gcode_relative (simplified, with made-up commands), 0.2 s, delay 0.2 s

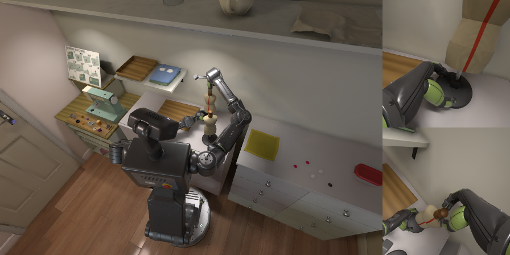R 628 -176 319, -1 0 -100, 99 10 -1, 29, tips 15 25 124, 24 70 126, 6 69 125, -10 41 58, -22 40 52. L 617 -148 27, 25 -69 -67, -96 -26 -9, 66, tips 16 -7 124, 24 -87 125, 6 -88 125, -10 -40 66, -21 -39 60. Base. Camera -318 -268 1147, 58 16 -80, 17 -98 -7

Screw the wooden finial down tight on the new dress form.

T1 G91 G1 X0.9 Y-0.2 Z0.2 A-0.2 B0.1 C21.4 S29.1
T1 M100 (ring) 0.1 -0.4 0.9
T1 M100 (little) -0.3 0.8 2.4
T2 G91 G1 X0.0 Y0.0 Z0.0 A0.0 B0.0 C0.0 S50.6
